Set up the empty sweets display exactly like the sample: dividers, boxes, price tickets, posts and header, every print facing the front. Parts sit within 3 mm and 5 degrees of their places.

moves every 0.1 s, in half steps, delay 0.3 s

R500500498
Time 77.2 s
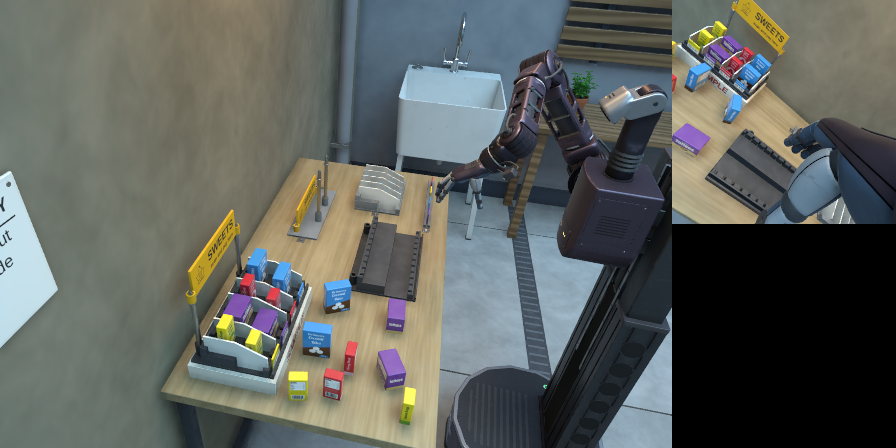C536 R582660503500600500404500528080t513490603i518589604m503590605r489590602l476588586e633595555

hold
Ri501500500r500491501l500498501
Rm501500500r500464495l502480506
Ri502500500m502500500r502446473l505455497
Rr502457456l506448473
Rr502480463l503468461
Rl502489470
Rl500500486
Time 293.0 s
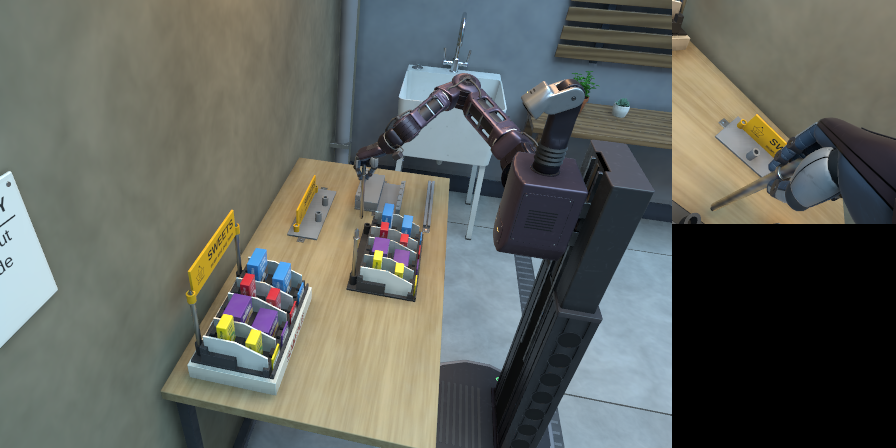C536 R530686578494600507403493522004t513530604i521548606m505545605r492533552l483532547e604631615

hold
hold
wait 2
R513504490500500502500
R524508483
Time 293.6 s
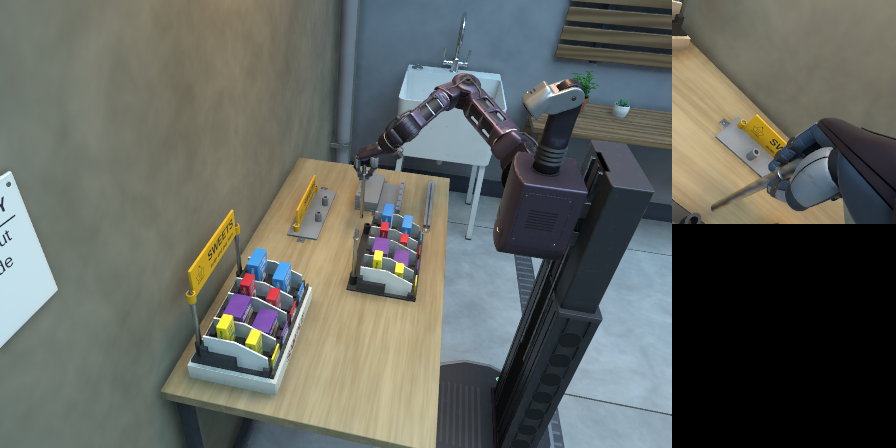C536 R530686578494600507403493522004t513530604i521548606m505545605r492533552l483532547e605631615

R531510480500500504500
R528510481
R518506486
hold
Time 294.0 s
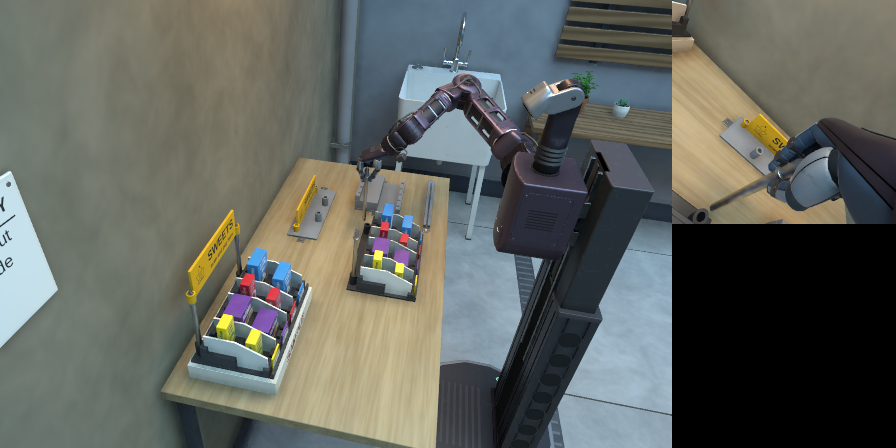C536 R533688575493600507403491522004t513530604i521548606m505545605r492533552l483532547e606632615

hold
hold
R502516498
R504528498
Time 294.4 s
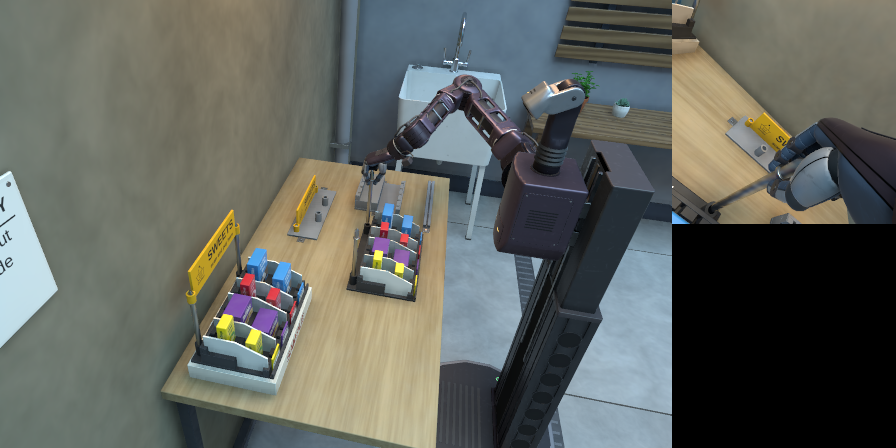C536 R535689574492599507403491522004t513530604i521548606m505545605r492533552l483532547e606632616

R502524498
hold
hold
hold
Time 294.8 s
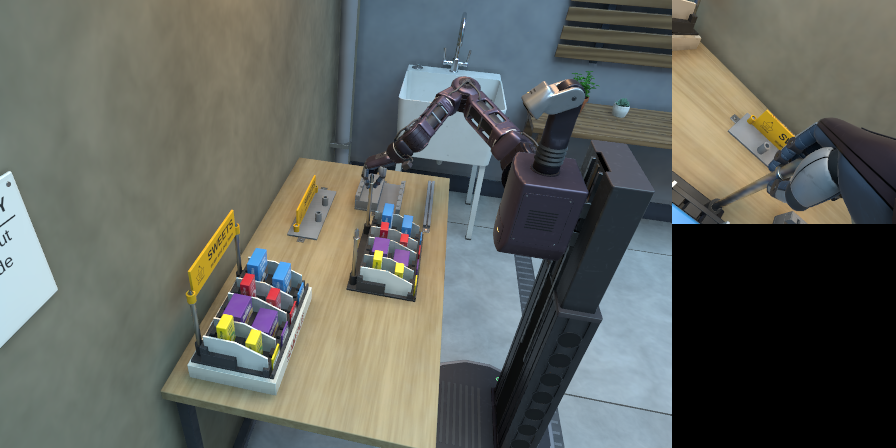C536 R536693574492599507403491522004t513530604i521548606m505545605r492533552l483532547e605634616

R502510498e498500498
R502524498
R500528498
R500522496
R500512496
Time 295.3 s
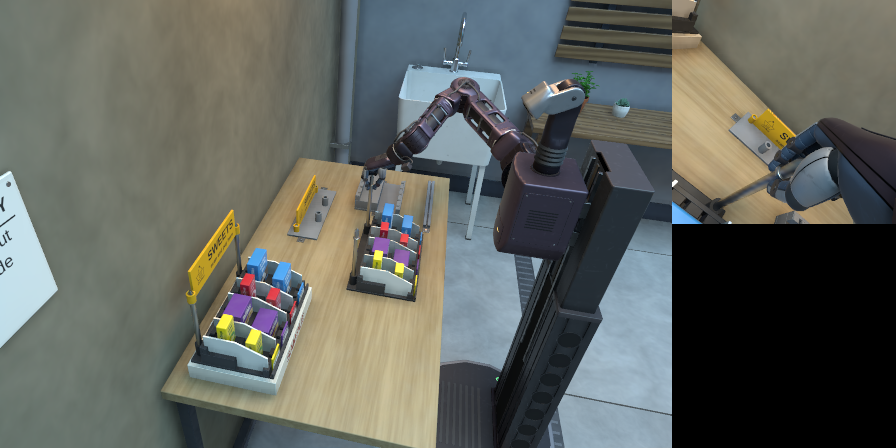C536 R536694574492599507403491522004t513530604i521548606m505545605r492533552l483532547e605635616

hold
R500500498
hold
hold
